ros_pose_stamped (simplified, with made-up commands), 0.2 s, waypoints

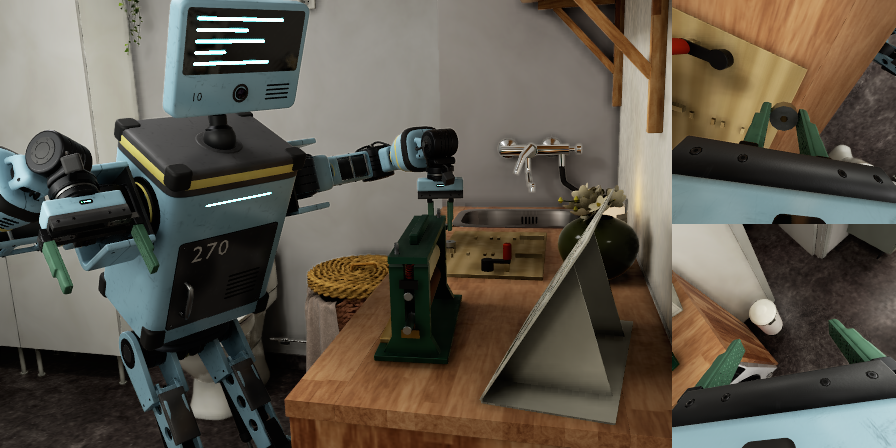R 464 -442 1140, 70 -6 -71, -8 -100 0, 110. L 310 503 1004, 0 -1 -100, -80 -60 1, 33. Base. Camera 1319 -832 1381, -70 68 -21, 70 71 -6
right_pose: {position: {x: 0.4637, y: -0.4420, z: 1.1399}, orientation: {x: 0.924, y: -0.037, z: 0.379, w: 0.015}}
right_gripper: {position: 0.1100}
left_pose: {position: {x: 0.3104, y: 0.5027, z: 1.0041}, orientation: {x: 0.896, y: -0.445, z: 0.001, w: 0.005}}
left_gripper: {position: 0.0332}
base: {forward: 0.0000, left: 0.0000, turn_left: 0.000}

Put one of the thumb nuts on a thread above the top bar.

right_pose: {position: {x: 0.4634, y: -0.4413, z: 1.1401}, orientation: {x: 0.925, y: -0.035, z: 0.378, w: 0.013}}
left_pose: {position: {x: 0.3531, y: 0.4256, z: 1.0576}, orientation: {x: 0.946, y: -0.324, z: 0.001, w: 0.004}}
left_gripper: {position: 0.0285}
base: {forward: 0.0006, left: 0.0003, turn_left: 0.000}
